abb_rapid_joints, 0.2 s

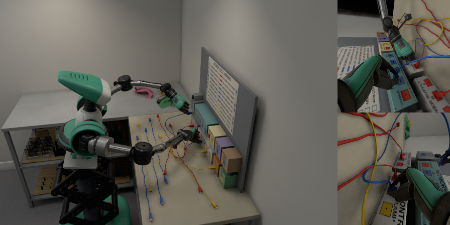R joints 94 28 -93 70 98 -23 -73, 727 -28 42, 74 3 -67, -1 100 4, 1, tips 16 36 124, 16 59 125, 6 45 63, -10 43 56, -22 42 51. L joints 115 42 -96 86 104 -39 -63, 677 87 202, 71 0 -70, 0 100 0, 3, tips 14 -34 124, 15 -60 126, 7 -44 64, -10 -43 57, -22 -41 52. Torso joints 190. Base. Camera 248 -1470 1091, 17 86 -48, 98 -19 -1
T_ROB_R: MoveAbsJ [94.0,28.2,-93.0,69.6,97.7,-23.3,-72.6], vmax, fine, tool0;
T_ROB_R: g_MoveTo 1.1;
T_ROB_R: Set_thumb [16.5,35.8,123.9];
T_ROB_R: Set_index [15.8,58.9,124.8];
T_ROB_R: Set_middle [6.4,44.9,63.2];
T_ROB_R: Set_ring [-10.0,42.8,56.4];
T_ROB_R: Set_little [-21.9,42.0,51.0];
T_ROB_L: MoveAbsJ [115.3,42.2,-95.9,86.2,103.6,-38.6,-63.5], vmax, fine, tool0;
T_ROB_L: g_MoveTo 2.7;
T_ROB_L: Set_thumb [14.5,-34.4,124.4];
T_ROB_L: Set_index [15.5,-59.9,126.0];
T_ROB_L: Set_middle [6.8,-44.2,64.3];
T_ROB_L: Set_ring [-10.3,-42.9,57.1];
T_ROB_L: Set_little [-21.6,-41.3,51.7];
Set_torso [189.9];
Set_base [0.0,0.0,0.0];

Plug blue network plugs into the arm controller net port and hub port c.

T_ROB_R: MoveAbsJ [96.6,29.0,-96.8,71.8,96.9,-21.1,-68.9], vmax, fine, tool0;
T_ROB_R: g_MoveTo 0.0;
T_ROB_R: Set_thumb [19.1,68.9,107.9];
T_ROB_R: Set_index [22.4,26.9,108.1];
T_ROB_R: Set_middle [6.3,45.1,63.6];
T_ROB_R: Set_ring [-10.0,42.9,56.3];
T_ROB_R: Set_little [-21.5,42.1,50.9];
T_ROB_L: MoveAbsJ [115.6,42.3,-95.9,86.3,103.6,-38.8,-63.3], vmax, fine, tool0;
T_ROB_L: g_MoveTo 0.0;
T_ROB_L: Set_thumb [15.0,-43.0,121.7];
T_ROB_L: Set_index [16.6,-51.4,123.6];
T_ROB_L: Set_middle [6.8,-44.2,64.5];
T_ROB_L: Set_ring [-10.4,-43.0,57.1];
T_ROB_L: Set_little [-21.2,-41.2,51.8];
Set_torso [188.5];
Set_base [0.4,-0.1,0.0];
